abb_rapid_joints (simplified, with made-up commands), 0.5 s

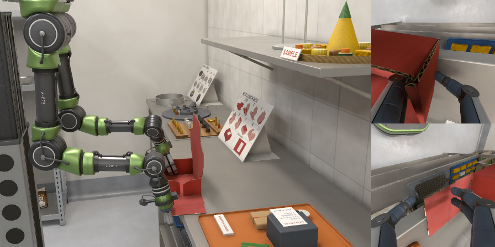R joints 10 -12 99 -5 -74 -89, 429 -213 862, 27 54 -80, 2 83 56, 69, tips 0 -44 145, 12 43 146, -12 43 147. L joints -15 -3 93 -30 -78 -70, 508 139 879, 32 -25 -91, 13 97 -23, 4, tips 0 10 143, 12 -10 144, -12 -11 145. Torso joints 773. Base. Camera 195 -1541 1571, 21 94 -27, 97 -23 -3
T_ROB_R: MoveAbsJ [10.2,-12.4,98.7,-5.1,-74.1,-89.0], v10, fine, tool0;
T_ROB_R: g_MoveTo 69.4;
T_ROB_R: Set_thumb [0.0,-43.7,145.4];
T_ROB_R: Set_index [11.5,42.7,146.4];
T_ROB_R: Set_middle [-11.5,42.8,146.7];
T_ROB_L: MoveAbsJ [-14.8,-3.0,92.6,-30.3,-77.9,-69.8], v10, fine, tool0;
T_ROB_L: g_MoveTo 3.8;
T_ROB_L: Set_thumb [0.0,10.2,142.6];
T_ROB_L: Set_index [11.5,-10.4,143.9];
T_ROB_L: Set_middle [-11.5,-11.0,144.9];
Set_torso [773.4];
Set_base [0.0,0.0,0.0];

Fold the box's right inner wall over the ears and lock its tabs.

T_ROB_R: MoveAbsJ [4.4,-13.2,107.4,-6.1,-82.7,-83.8], v100, fine, tool0;
T_ROB_R: g_MoveTo 69.9;
T_ROB_R: Set_thumb [0.0,-43.9,145.4];
T_ROB_R: Set_index [11.5,43.0,146.4];
T_ROB_R: Set_middle [-11.5,43.2,146.6];
T_ROB_L: MoveAbsJ [-14.7,-2.9,91.5,-30.4,-77.2,-69.4], v10, fine, tool0;
T_ROB_L: g_MoveTo 0.0;
T_ROB_L: Set_thumb [0.0,-2.0,137.5];
T_ROB_L: Set_index [11.5,2.3,139.9];
T_ROB_L: Set_middle [-11.5,9.0,133.9];
